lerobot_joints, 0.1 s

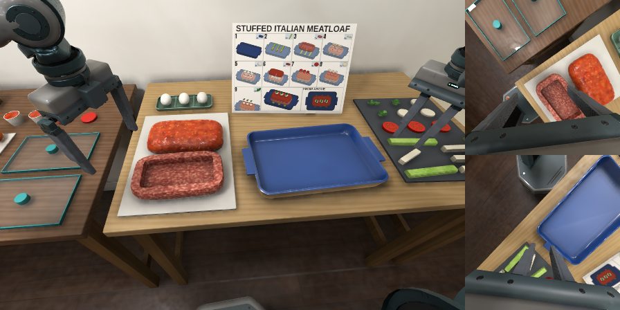R joints 115 83 -103 117 -82 99 -88, 445 -499 161, 0 0 -100, 84 54 0, 38. L joints 113 45 -103 120 -74 85 -47, 504 204 183, 0 0 -100, 87 -50 0, 128. Torso joints 683. Base. Head -9 49. Camera 131 -13 544, 64 -10 -76, -15 -99 0
{"right_j1.pos": 114.6, "right_j2.pos": 82.9, "right_j3.pos": -103.1, "right_j4.pos": 117.2, "right_j5.pos": -81.9, "right_j6.pos": 98.6, "right_j7.pos": -88.1, "right_grip.pos": 30, "left_j1.pos": 113.4, "left_j2.pos": 44.6, "left_j3.pos": -102.6, "left_j4.pos": 120.4, "left_j5.pos": -73.9, "left_j6.pos": 85.3, "left_j7.pos": -46.7, "left_grip.pos": 100, "t1.pos": 683.1, "forward.pos": 0.0, "left.pos": 0.0, "turn_left.pos": 0.0, "pan.pos": -8.6, "tilt.pos": 49.5}

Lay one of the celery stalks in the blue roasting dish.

{"right_j1.pos": 112.3, "right_j2.pos": 88.5, "right_j3.pos": -105.3, "right_j4.pos": 112.2, "right_j5.pos": -87.2, "right_j6.pos": 96.1, "right_j7.pos": -85.5, "right_grip.pos": 30, "left_j1.pos": 111.9, "left_j2.pos": 43.7, "left_j3.pos": -104.7, "left_j4.pos": 119.7, "left_j5.pos": -75.9, "left_j6.pos": 82.6, "left_j7.pos": -33.5, "left_grip.pos": 100, "t1.pos": 682.5, "forward.pos": 0.0, "left.pos": 0.0, "turn_left.pos": 0.0, "pan.pos": -8.6, "tilt.pos": 49.5}
